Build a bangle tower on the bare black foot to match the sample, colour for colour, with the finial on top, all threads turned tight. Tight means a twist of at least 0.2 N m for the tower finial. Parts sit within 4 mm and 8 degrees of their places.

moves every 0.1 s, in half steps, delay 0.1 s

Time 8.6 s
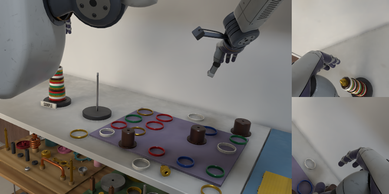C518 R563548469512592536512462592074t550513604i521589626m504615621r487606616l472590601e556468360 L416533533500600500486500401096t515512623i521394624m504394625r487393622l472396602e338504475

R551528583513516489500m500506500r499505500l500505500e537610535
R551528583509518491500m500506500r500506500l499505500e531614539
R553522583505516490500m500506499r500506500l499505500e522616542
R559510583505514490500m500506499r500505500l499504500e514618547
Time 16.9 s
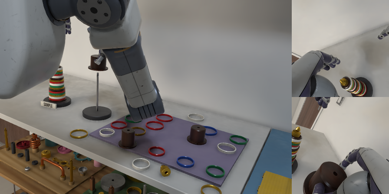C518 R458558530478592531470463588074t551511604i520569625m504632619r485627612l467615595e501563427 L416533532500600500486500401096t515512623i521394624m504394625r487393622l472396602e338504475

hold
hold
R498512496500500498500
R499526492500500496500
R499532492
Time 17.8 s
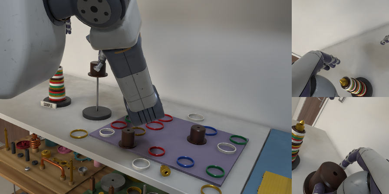C518 R458567529480593532469464588074t551511604i520569625m504632619r485627612l467615595e501567423 L416533532500600500486500401096t515512623i521394624m504394625r487393622l472396602e338504475

R500578500
R500578500
R500580500e504510480
R500578500e513504485
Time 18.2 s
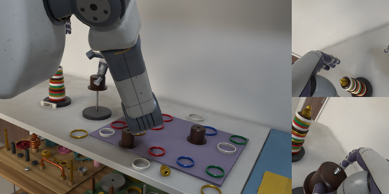C518 R458582529480593531469464588074t551511604i520569625m504632619r485627612l467615595e501569418 L416533532500600500486500401096t515512623i521394624m504394625r487393622l472396602e338504475

R500578500e511504487
R500576500
R500570498
R500554498
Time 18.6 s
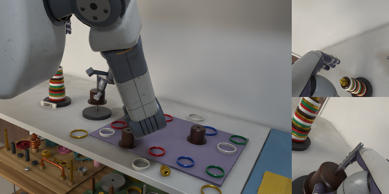C518 R458598529480593531469464588074t551511604i520569625m504632619r485627612l467615595e501570416 L416533532500600500486500401096t515512623i521394624m504394625r487393622l472396602e338504475

R500538500
R500518500
hold
hold
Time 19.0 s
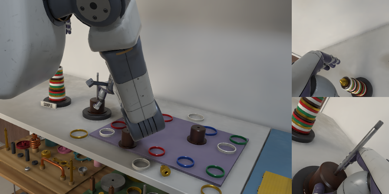C518 R458604529480593532469464588074t551511604i520569625m504632619r485627612l467615595e501571415 L416533532500600500486500401096t515512623i521394624m504394625r487393622l472396602e338504475

hold
Rt500501500i500508500
Rt500501500i499513501
Rt500500501i498513501
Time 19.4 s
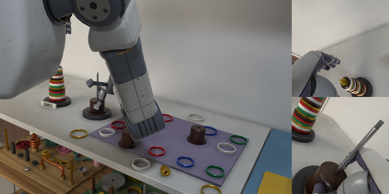C518 R458604529480593532469464588077t551511604i520576625m504632619r485627612l467615595e501571415 L416533532500600500486500401096t515512623i521394624m504394625r487393622l472396602e338504475

Rt499500500i499513500
Rt500500499i500513499
Rt500500499i501511499
hold
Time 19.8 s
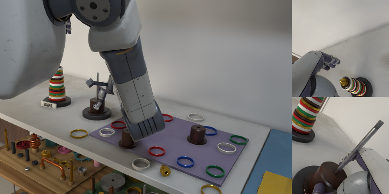C518 R458604529480593532469464588086t551511603i519592625m504632619r485627612l467615595e501571415 L416533532500600500486500401096t515512623i521394624m504394625r487393622l472396602e338504475

hold
hold
R522498498
R547494496
R579490495
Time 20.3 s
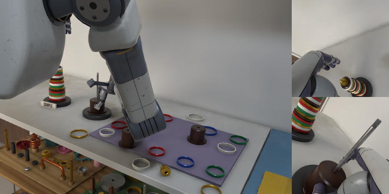C518 R460604529480593532469464588087t551511603i520595625m504632619r485627612l467615595e502571415 L416533532500600500486500401096t515512623i521394624m504394625r487393622l472396602e338504475

R597486494498498500500
R611492494i501501500
R613502492496496498500
R613510492494496497500
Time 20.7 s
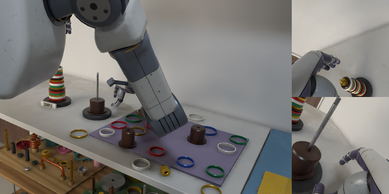C518 R482603527480593530468465588087t551511603i520595625m504632619r485627612l467615595e518565412 L416533532500600500486500401096t515512623i521394624m504394625r487393622l472396602e338504475

R613510492494496497500
R613510492496498498500
R615510490496496496500
R613510492496496496500
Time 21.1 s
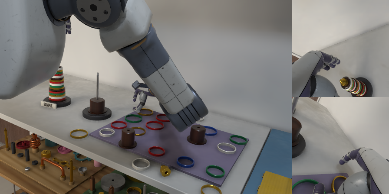C518 R504605526482595527465468588087t551511603i521595625m504632619r485627612l467615595e528559411 L416533532500600500486500401096t515512623i521394624m504394625r487393622l472396602e338504475

R611512492494496497500
R603512491496498498500
R591508492496498498500
R571506494496498498500
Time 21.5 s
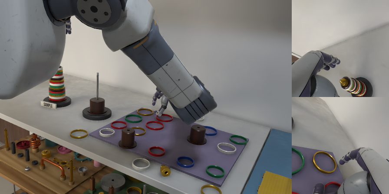C518 R525607524483596524463471588087t551511603i521595625m504632619r485627612l467615595e531555413 L416533532500600500486500401096t515512623i521394624m504394625r487393622l472396602e338504475

R549504496
R524504498
hold
hold
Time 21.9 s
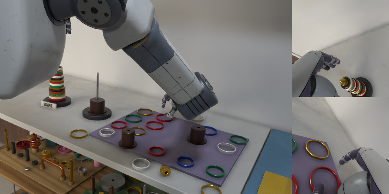C518 R531607523483596523462472588087t551511603i521595625m504632619r485627612l467615595e532553415 L416533532500600500486500401096t515512623i521394624m504394625r487393622l472396602e338504475

hold
R500518498500500498500
R498534496
R498540498
R498532500
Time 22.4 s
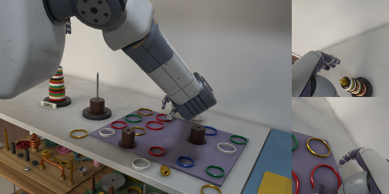C518 R531611523484596523462473588087t551511603i521595625m504632619r485627612l467615595e530554416 L416533532500600500486500401096t515512623i521394624m504394625r487393622l472396602e338504475

R500518500
R500508500
hold
hold
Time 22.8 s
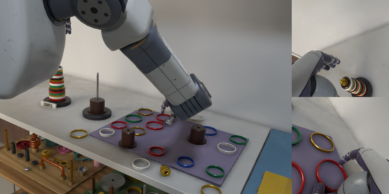C518 R531615523484596523462473588087t551511603i521595625m504632619r485627612l467615595e529555417 L416533532500600500486500401096t515512623i521394624m504394625r487393622l472396602e338504475

hold
Ri501490501
hold
Ri501490501
Ri500490500
Ri500490500
